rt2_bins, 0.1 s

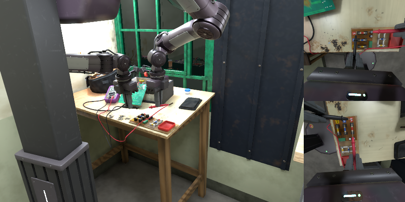R 403 -118 100, 0 0 -100, 97 -24 0, 8. L 361 13 93, 10 -3 -99, -35 -94 0, 8. Base. Camera -515 -483 509, 85 37 -37, 38 -92 -5

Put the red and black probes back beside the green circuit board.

0 135 136 142 128 128 128 255 135 144 129 126 119 134 255 128 128 128
